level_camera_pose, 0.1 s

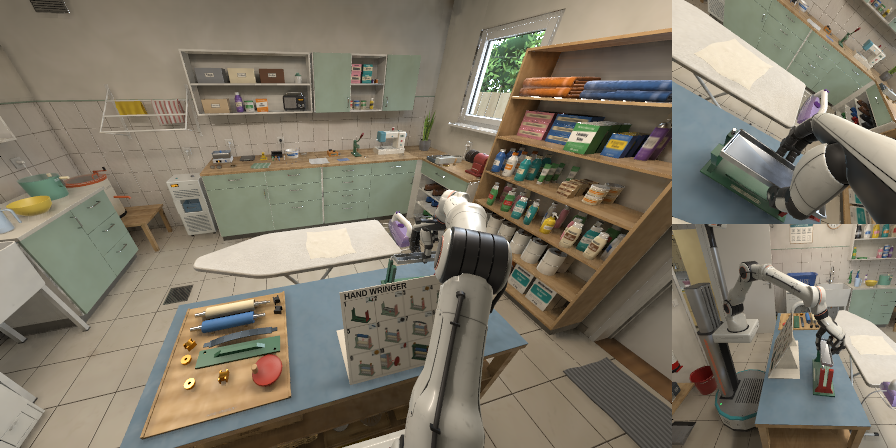R 360 614 740, 3 98 -20, -13 20 97, 51, tips 21 31 176, 34 103 178, 9 103 178, -14 60 79, -31 60 72. Base. Camera 816, 0 53 85, 100 0 0
R590654435503598480487520597051t500500500i500500500m500500500r500500500l500500500 B500500500

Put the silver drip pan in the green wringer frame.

R590655435502598483488517598036t501515497i499492499m500492498l501500500
